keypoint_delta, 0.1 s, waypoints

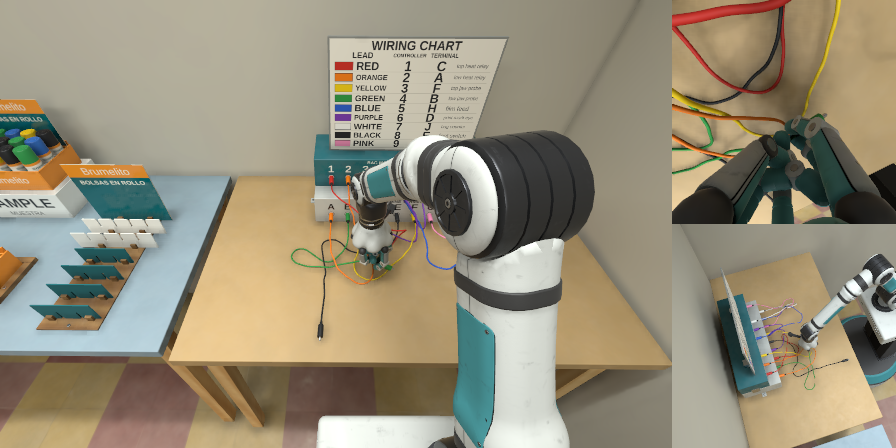R 100 667 522, 10 99 -3, 1 -3 -100, 18, tips 0 25 105, 13 -3 147, 9 12 147, 4 -10 125, 23 10 79. Base. Head 0 45. Camera 1557, 0 71 71, 100 0 0

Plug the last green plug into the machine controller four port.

R500500500499500505499500493t500503494i494499499m502492497r508494487l498497513 B500500500 E498502
